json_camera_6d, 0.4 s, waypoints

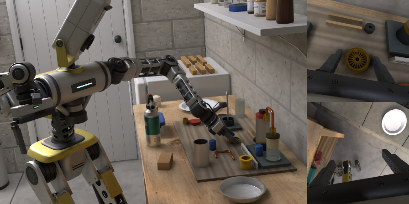R -321 118 1252, 24 96 13, -71 26 -65, 110. L 352 158 1905, 76 61 22, 3 30 -95, 73. Base. Camera 772, -8 -95 -29
{"right": {"position": [-0.321, 0.118, 1.252], "rotation": [0.659, -0.057, -0.750, -0.714, 0.265, -0.648], "gripper": 0.110}, "left": {"position": [0.352, 0.158, 1.905], "rotation": [0.648, -0.734, -0.204, 0.034, 0.295, -0.955], "gripper": 0.073}, "base": [0.000, 0.000, 0.000]}

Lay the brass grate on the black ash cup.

{"right": {"position": [-0.320, 0.117, 1.252], "rotation": [0.659, -0.057, -0.750, -0.715, 0.265, -0.648], "gripper": 0.110}, "left": {"position": [0.353, 0.159, 1.906], "rotation": [0.647, -0.735, -0.204, 0.034, 0.295, -0.955], "gripper": 0.051}, "base": [0.000, 0.000, 0.000]}
